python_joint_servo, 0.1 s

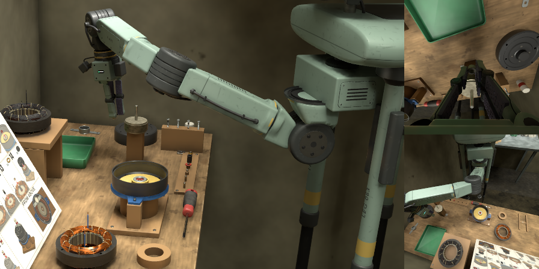R joints 11 114 94 69 59 102 -43, 605 -418 139, -14 10 -99, -61 -79 0, 15. Torso joints 598. Base. Camera 994 1333 768, -33 -87 -36, -94 33 6
arm.servo_j([0.188, 1.986, 1.649, 1.209, 1.036, 1.773, -0.753])
arm.gripper.move(0.015)
torso.move(0.598)
base.move(0.000, 0.000, 0.000)

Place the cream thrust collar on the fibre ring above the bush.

arm.servo_j([0.210, 2.039, 1.619, 1.127, 1.009, 1.867, -0.702])
arm.gripper.move(0.008)
